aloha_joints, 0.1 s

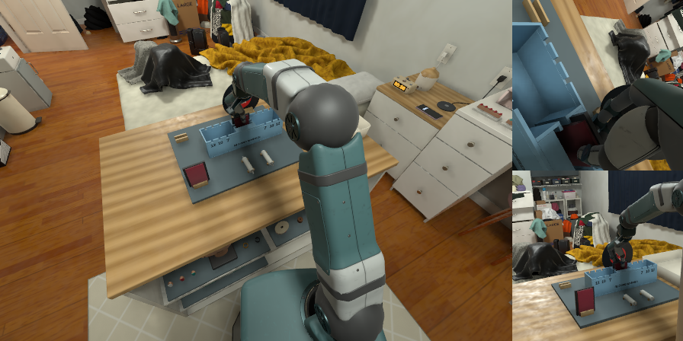R joints -18 32 81 32 -25, 684 203 114, 8 -24 -97, 78 61 -9, 11, tips 15 30 125, 21 58 125, 4 55 125. Torso joints 476. Base. Camera 15 170 628, 62 -3 -78, -4 -100 0
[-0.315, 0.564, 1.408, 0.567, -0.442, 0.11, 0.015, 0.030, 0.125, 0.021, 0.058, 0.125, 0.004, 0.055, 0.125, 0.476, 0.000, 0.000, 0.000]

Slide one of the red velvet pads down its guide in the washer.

[-0.315, 0.566, 1.409, 0.565, -0.443, 0.18, 0.015, 0.026, 0.125, 0.021, 0.063, 0.125, 0.004, 0.059, 0.125, 0.476, 0.000, 0.000, 0.000]
